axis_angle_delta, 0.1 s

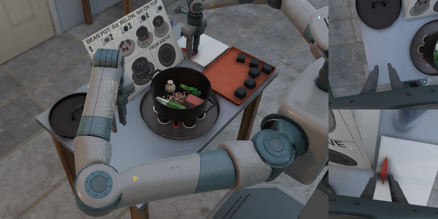R 686 -242 25, 0 0 -100, 1 -100 0, 36. L 514 364 184, 1 0 -100, -1 -100 0, 29. Base. Camera -74 797 1040, 45 -50 -74, -74 -67 0

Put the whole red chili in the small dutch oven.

right position: 0.0 0.0 0.0; rotation: -0.55 0.83 0.02 0.1; gripper: 3.3
left position: 0.0 0.0 0.0
base: 0.0 0.0 0.0
